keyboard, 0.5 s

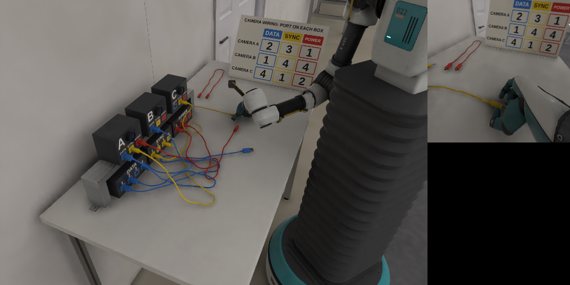R 96 717 1094, -46 86 24, 47 0 88, 12, tips 18 28 106, 18 66 108, 6 44 73, -10 40 64, -22 40 56. Base. Camera 722, 0 62 79, 100 -1 0

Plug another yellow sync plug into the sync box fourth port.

> a1 r7 x1 middle 0 0 1 ring 0 0 1 little 1 0 2
